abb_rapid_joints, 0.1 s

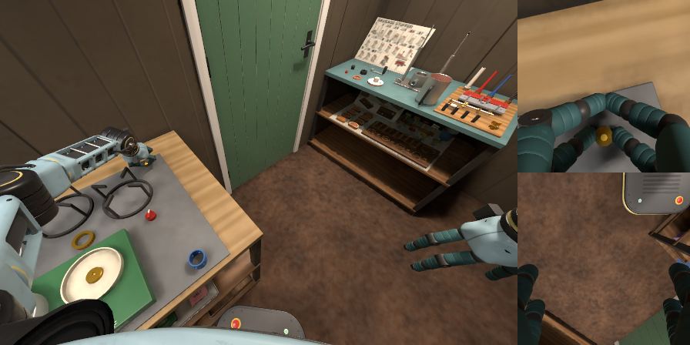R joints 94 108 -84 144 -83 96 127, 274 -348 220, -1 0 -100, 0 100 0, 112, tips 19 -66 131, 19 66 131, -19 66 131, -19 -66 131. L joints 67 53 -87 50 -110 43 -52, 619 544 33, 43 26 -87, 52 -86 0, 0, tips 19 7 127, 19 -5 126, -19 -14 130, -19 14 130. Torso joints 736. Base. Camera 129 9 612, 63 7 -77, 11 -99 0
T_ROB_R: MoveAbsJ [93.6,107.6,-84.3,144.0,-83.0,96.4,126.8], vmax, fine, tool0;
T_ROB_R: g_MoveTo 111.7;
T_ROB_R: Set_thumb [18.6,-65.9,131.1];
T_ROB_R: Set_index [18.6,65.7,131.2];
T_ROB_R: Set_middle [-18.6,65.7,131.2];
T_ROB_R: Set_ring [-18.6,-65.7,131.2];
T_ROB_L: MoveAbsJ [67.0,53.4,-87.5,49.8,-109.7,43.4,-51.6], vmax, fine, tool0;
T_ROB_L: g_MoveTo 0.0;
T_ROB_L: Set_thumb [18.6,6.7,127.5];
T_ROB_L: Set_index [18.6,-4.6,126.4];
T_ROB_L: Set_middle [-18.6,-13.8,130.3];
T_ROB_L: Set_ring [-18.6,14.2,130.3];
Set_torso [736.4];
Set_base [0.0,0.0,0.0];

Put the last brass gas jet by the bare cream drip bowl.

T_ROB_L: Set_thumb [18.7,13.7,131.5];
T_ROB_L: Set_index [18.6,-14.6,131.4];
T_ROB_L: Set_middle [-18.6,-13.8,131.3];
T_ROB_L: Set_ring [-18.6,14.2,131.3];
Set_base [-0.2,0.1,0.0];
